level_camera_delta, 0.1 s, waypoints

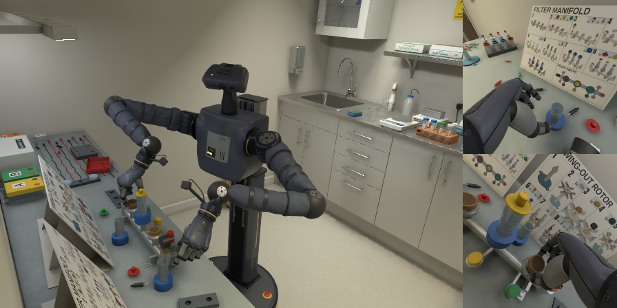R -345 688 1188, -1 100 -1, -70 -1 -71, 20, tips 15 21 124, 16 69 125, 6 43 67, -9 40 59, -21 40 53. L -133 679 871, -55 84 -1, -1 0 100, 32, tips 15 -15 124, 15 -79 126, 7 -43 74, -10 -40 66, -21 -39 59. Base. Camera 793, 1 38 93, 100 -4 0

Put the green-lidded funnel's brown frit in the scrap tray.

R498476505500501500485t501513497i501488497m500501496r499501498l500502498 L499500500500500500501t500500500i500500500m500500500r500500500l500500500 B500500500
